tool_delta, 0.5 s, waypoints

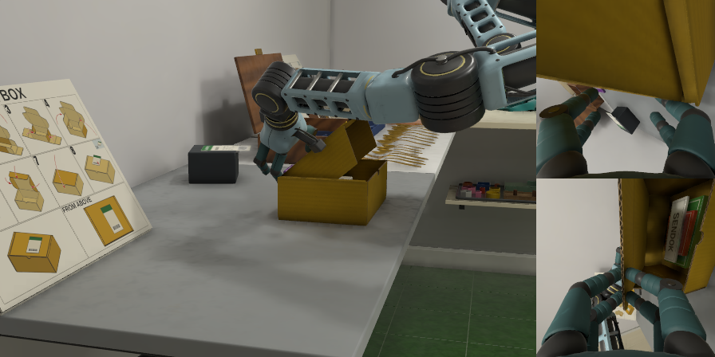R 205 120 1334, -89 35 29, 33 94 -11, 0, tips 19 -8 128, 19 6 128, -19 6 128, -19 -7 129. L 36 233 1395, 9 66 75, -63 62 -47, 71, tips 18 44 131, 19 -43 131, -19 -44 131, -19 44 131. Base. Camera 1139, 0 19 98, 100 1 0

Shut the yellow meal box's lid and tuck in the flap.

R501527515525500499500t500509496i500487494m500488494r500518490 L499500499503499498501t501499501i500499500m500500500r500500500 B500500500
